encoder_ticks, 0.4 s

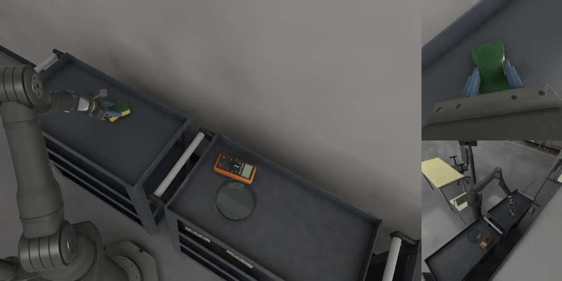R joints -85 52 90 -70 41 -59, 206 590 24, 64 24 -73, 36 -93 0, 49. Camera 349 -269 1102, 18 49 -85, 97 -25 6
1076,2638,3068,1251,2515,1377,49

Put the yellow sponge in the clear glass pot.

1042,2600,3164,1209,2515,1470,48
